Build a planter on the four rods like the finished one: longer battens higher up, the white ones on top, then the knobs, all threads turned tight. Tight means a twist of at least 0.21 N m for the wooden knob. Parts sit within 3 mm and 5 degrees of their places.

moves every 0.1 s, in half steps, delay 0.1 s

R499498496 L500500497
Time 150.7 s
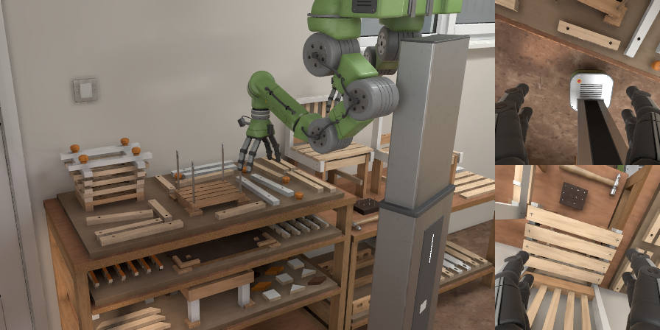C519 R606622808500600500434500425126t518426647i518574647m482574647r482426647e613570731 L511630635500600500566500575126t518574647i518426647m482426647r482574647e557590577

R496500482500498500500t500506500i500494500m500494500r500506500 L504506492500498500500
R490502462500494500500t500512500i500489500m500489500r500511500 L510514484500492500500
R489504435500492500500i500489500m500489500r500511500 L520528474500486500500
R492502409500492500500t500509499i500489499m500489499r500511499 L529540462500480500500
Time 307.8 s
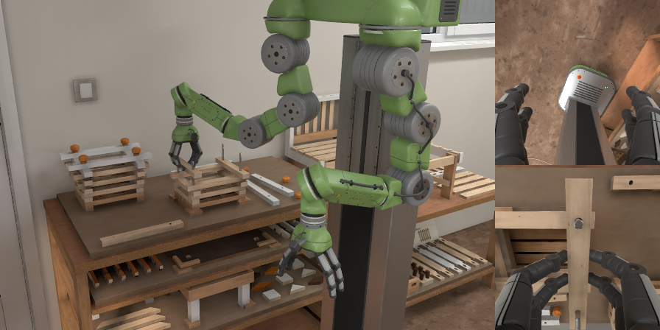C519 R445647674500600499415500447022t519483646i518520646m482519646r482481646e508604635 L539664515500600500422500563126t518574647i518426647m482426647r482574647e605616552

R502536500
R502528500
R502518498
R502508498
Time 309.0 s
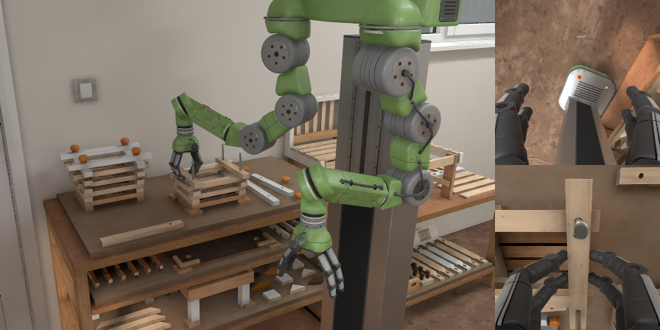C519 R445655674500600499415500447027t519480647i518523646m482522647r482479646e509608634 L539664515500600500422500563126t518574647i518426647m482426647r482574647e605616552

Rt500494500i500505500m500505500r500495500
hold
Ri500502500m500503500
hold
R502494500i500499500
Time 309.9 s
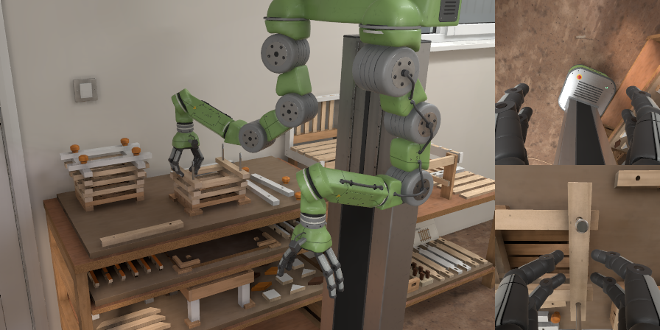C519 R445650674500600499416500446036t519474647i518526646m482526647r482474646e509606635 L539664515500600500422500563126t518574647i518426647m482426647r482574647e605616552

R513440542500474500500
R515454550500468500500
R515468556500464500500
R515478556500464500500
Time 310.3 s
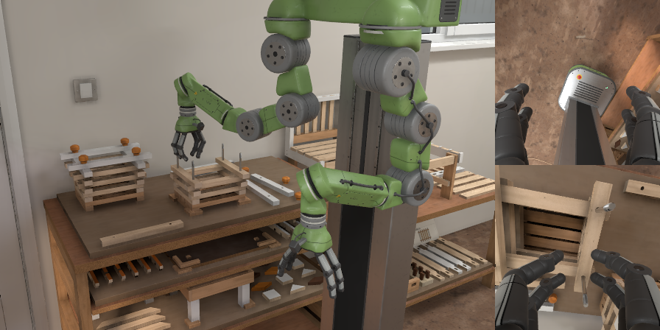C519 R448638683500600499427499432036t519474647i518526646m482526647r482474646e506598639 L539664515500600500422500563126t518574647i518426647m482426647r482574647e605616552

R515490556502464500500
R517498556502464500500
R517508554502464500500
R515514554502464500500
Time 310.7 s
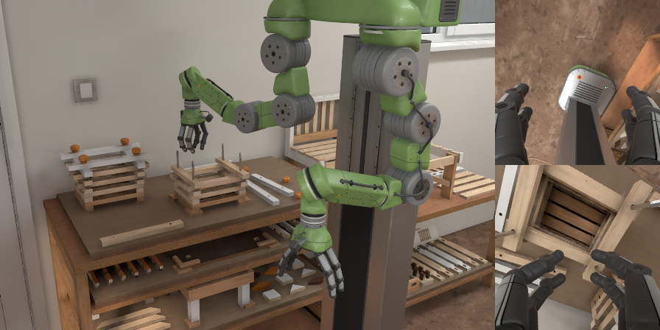C519 R451636695500600499448499414036t519474647i518526646m482526647r482474646e505594645 L539664515500600500422500563126t518574647i518426647m482426647r482574647e605616552

R515518554500464500500
R517520556500464500500
R517520556502464502500
R515520554502466502500
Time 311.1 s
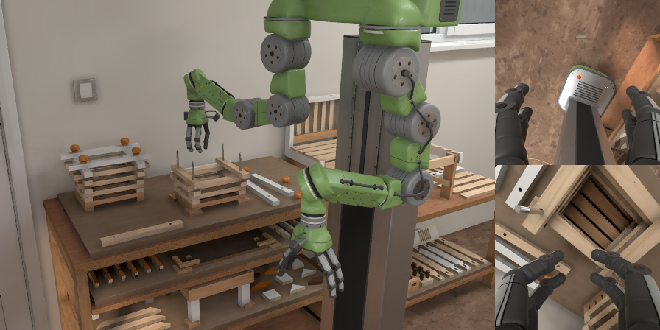C519 R454640707501600499473499404036t519474647i518526646m482526647r482474646e503593651 L539664515500600500422500563126t518574647i518426647m482426647r482574647e605616552

R515520554502466500500
R517520554502464500500
R517520554502464502500
R515522554502464502500
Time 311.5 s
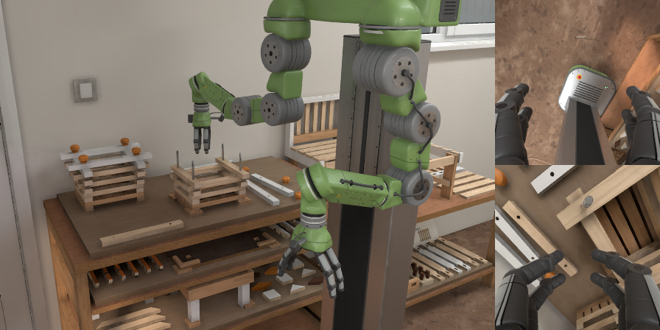C519 R457645720501600499500499400036t519474647i518526646m482526647r482474646e502592658 L539664515500600500422500563126t518574647i518426647m482426647r482574647e605616552

R515524554502464500500
R517528554502464500500
R517536554502466502500
R515544556502466502500
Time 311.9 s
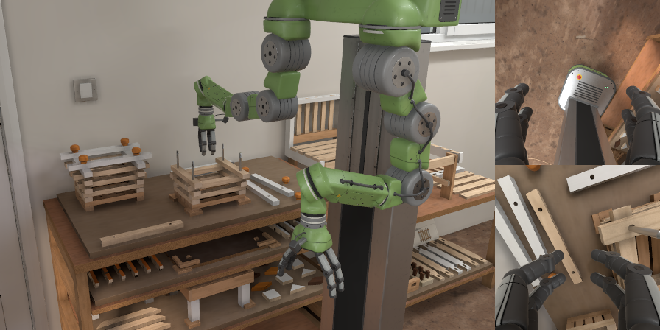C519 R460649730500600499524499403036t519474647i518526646m482526647r482474646e501590667 L539664515500600500422500563126t518574647i518426647m482426647r482574647e605616552

R515548554502464500500
R515550552502466500500
R513542542502472502500
R509530530502480502500
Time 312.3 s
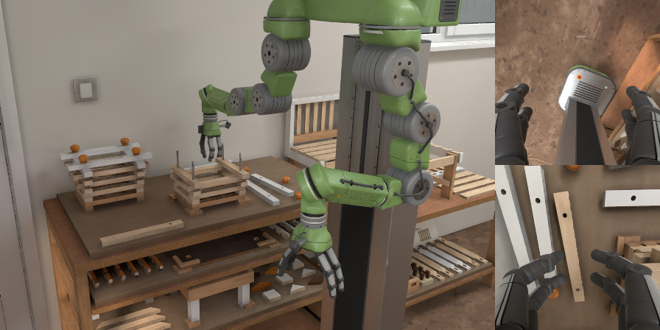C519 R463661744500600499551499414036t519474647i518526646m482526647r482474646e499587677 L539664515500600500422500563126t518574647i518426647m482426647r482574647e605616552

R504516514
R502502502502498500500
R502498496
hold
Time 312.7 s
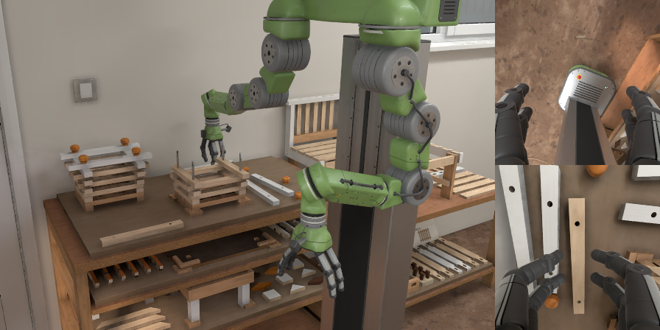C519 R464665748500600499559500419036t519474647i518526646m482526647r482474646e498585681 L539664515500600500422500563126t518574647i518426647m482426647r482574647e605616552

hold
hold
R490512490
R480526482
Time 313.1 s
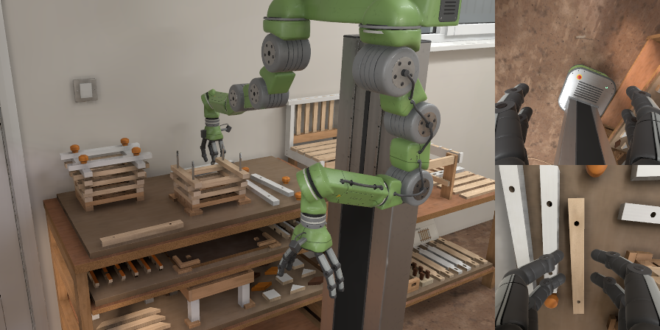C519 R464665748500600500559500419036t519474647i518526646m482526647r482474646e498586681 L539664515500600500422500563126t518574647i518426647m482426647r482574647e605616552

R467540473
R461546469
R471546475
R486540484e486494504
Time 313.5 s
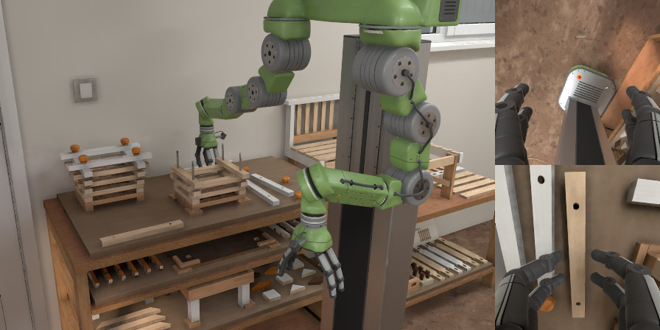C519 R458674743500600500559499419036t519474647i518526646m482526647r482474646e495588680 L539664515500600500422500563126t518574647i518426647m482426647r482574647e605616552

R496532494
R500522498
R502512498
hold
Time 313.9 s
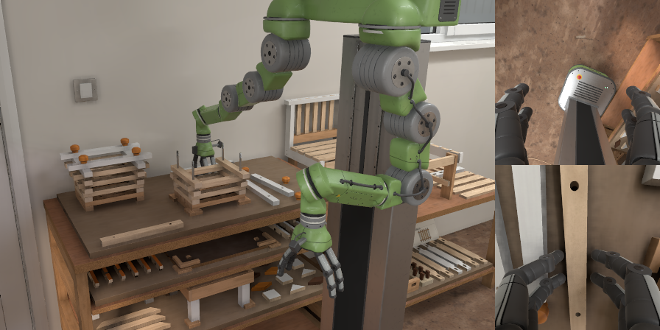C519 R456681742500600500559500419036t519474647i518526646m482526647r482474646e492586682 L539664515500600500422500563126t518574647i518426647m482426647r482574647e605616552

hold
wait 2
Rt500503500i500498500m500497500r500502500
Rt500506500i500496500m500495500r500505500
Ri500496500m500495500
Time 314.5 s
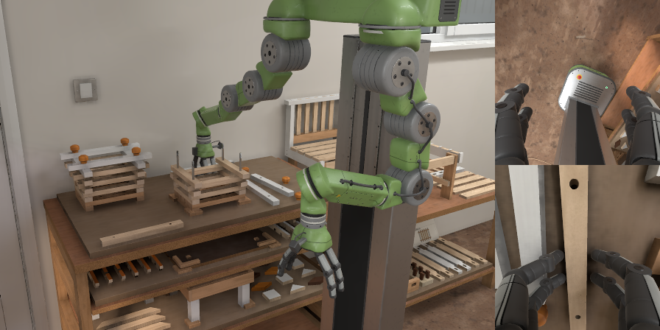C519 R456682741500600500559500419035t519475647i518526646m482526647r482474646e492586682 L539664515500600500422500563126t518574647i518426647m482426647r482574647e605616552

Rt500506500i500496500m500495500r500505500
Rt500506500i500496500m500495500r500505500
Rt500501499i500496500m500499499r500505500
Rt500504498i500495499m500494498r500504499
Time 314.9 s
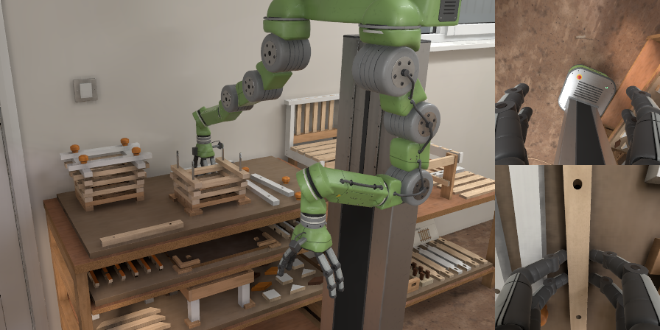C519 R456682741500600500559500419026t519480647i518522646m482522647r482479646e492586682 L539664515500600500422500563126t518574647i518426647m482426647r482574647e605616552

R502498498t500512495i500484494m500483493r500515494
Rt500520492i500474489m500473488r500525488
Rt500522491i500471487m500470486r500528486
R502494498
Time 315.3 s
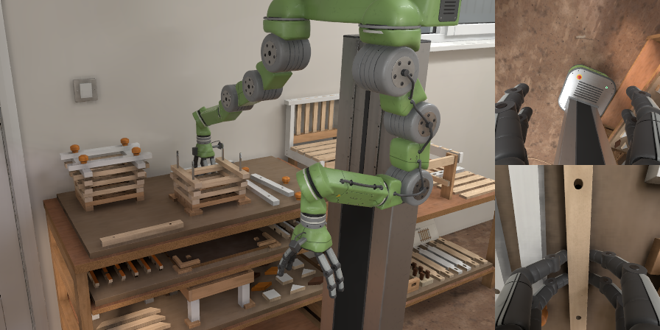C519 R456682742500600500559500419022t519483646i518521646m482520646r482482646e492586682 L539664515500600500422500563126t518574647i518426647m482426647r482574647e605616552

R502474496t500520491
R502448494i500471487r500527488
R504422484
R507402470500502500500
